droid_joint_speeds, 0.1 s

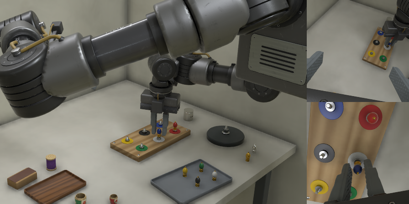R joints 24 -10 -10 70 -40 -97 -64, 522 -74 50, -1 1 -100, -89 -45 0, 21. L joints 57 49 -60 94 -50 8 -133, 590 198 278, 28 -74 -61, -96 -26 -11, 110. Torso joints 881. Base. Camera -351 988 771, 59 -69 -42, -75 -66 3

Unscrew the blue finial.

[-0.07, 0.03, -0.27, 0.13, 0.97, -0.03, 1.38, 0.81, 0.00, 0.00, 0.00, -0.01, 0.00, 0.00, 0.00, 0.00, 0.000, 0.000, 0.000, 0.00]
